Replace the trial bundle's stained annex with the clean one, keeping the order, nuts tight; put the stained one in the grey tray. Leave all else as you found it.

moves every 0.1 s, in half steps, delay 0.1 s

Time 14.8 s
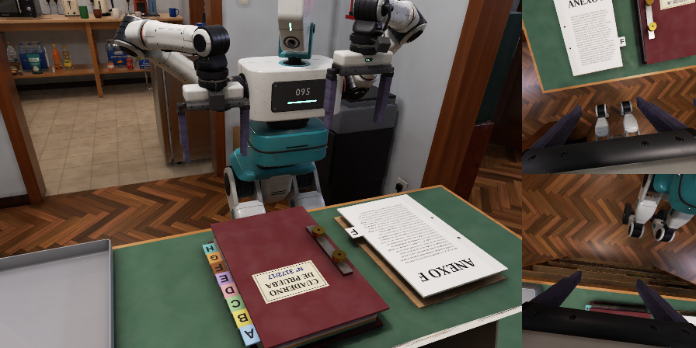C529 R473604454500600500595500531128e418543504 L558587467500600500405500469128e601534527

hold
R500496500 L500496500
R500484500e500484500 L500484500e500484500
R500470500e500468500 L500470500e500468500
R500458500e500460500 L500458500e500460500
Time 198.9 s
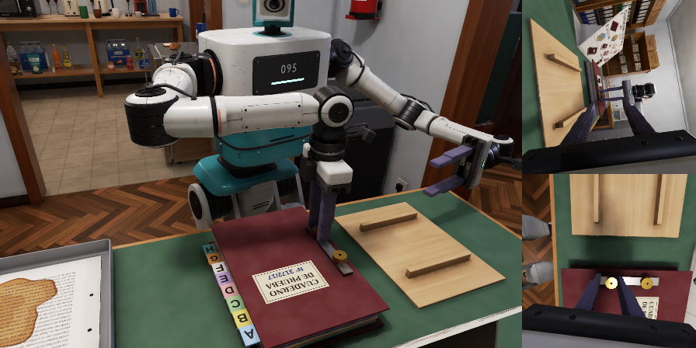C529 R529623405501600499524499403038e453558397 L596605432415505447495400498064e621603536

R470502511
R476500524
R484500533
R499500536
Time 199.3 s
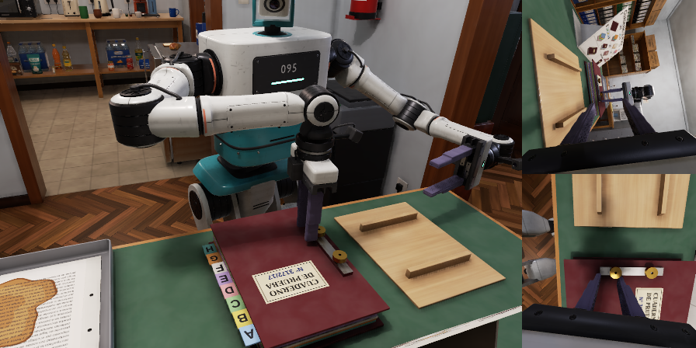C529 R524623407500600499523499403038e449558397 L596605432415505447495400498064e621603536

R508500532
R518500525
R530500517
R535500510
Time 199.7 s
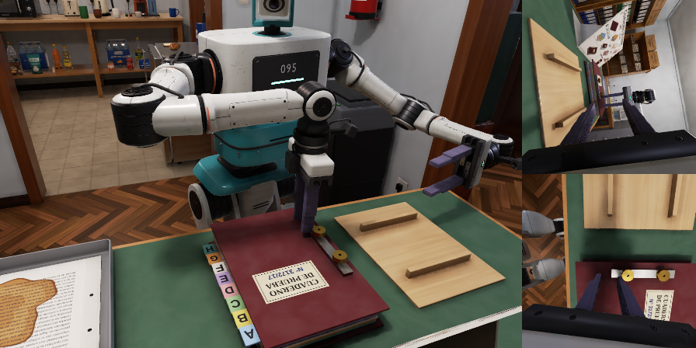C529 R524623412499600500523500403037e452558397 L596605433415505447495400498064e621603536

R535500504
R532500499
R532500492
R526500480
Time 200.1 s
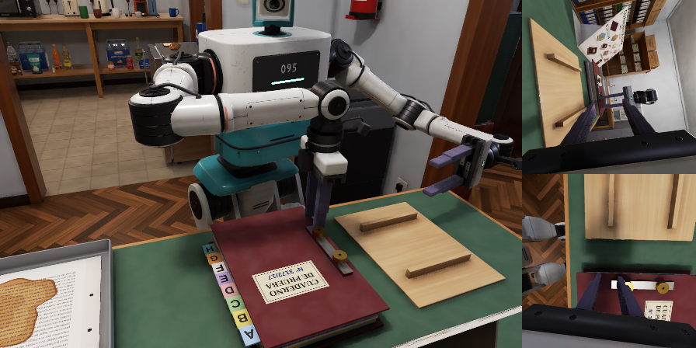C529 R531623415499600501524501403037e458558397 L596605433415505447495400498064e621603536

R517500470
R506500464
R496500467
R482500469
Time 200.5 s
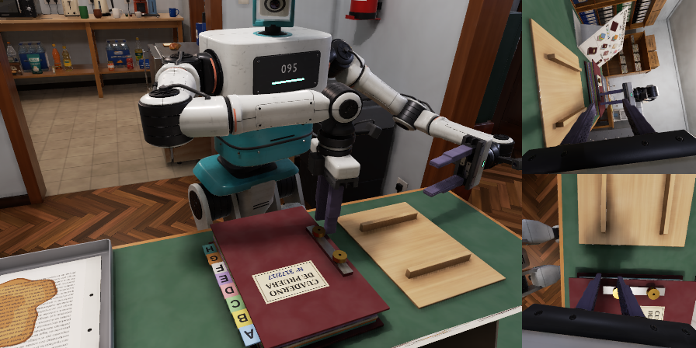C529 R536623410501600501525501403037e461559397 L597605433415505447495400498064e621603536

R467500475
R461500487
R465500496
R467500500
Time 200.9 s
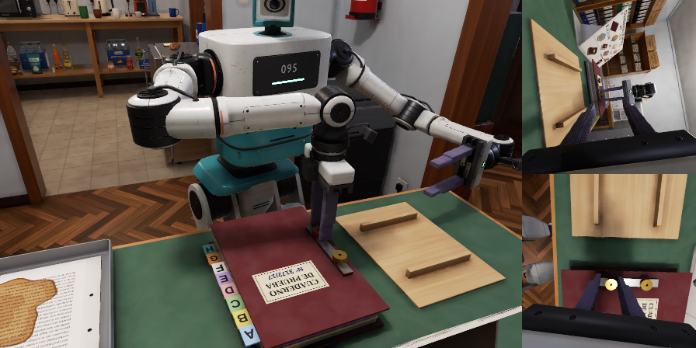C529 R530623405501600500524499403039e454559397 L596605432415505447495400498064e621603536

R468500506
R471500518
R480500524
R495500504e498494501
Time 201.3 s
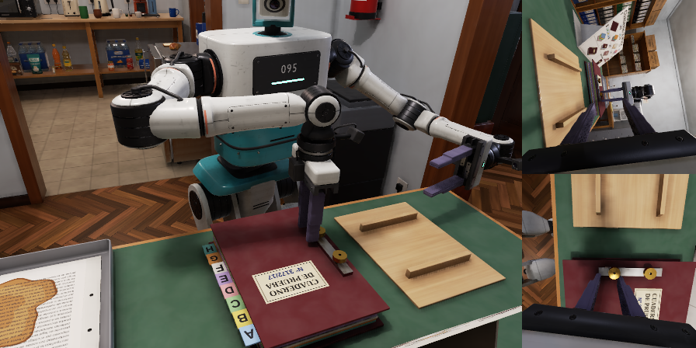C529 R525623405500600499523499403039e450559397 L596605432415505447495400498064e621603536

R509500476e504492500
R529500476
R543500494500494500500
R532500503500460500500
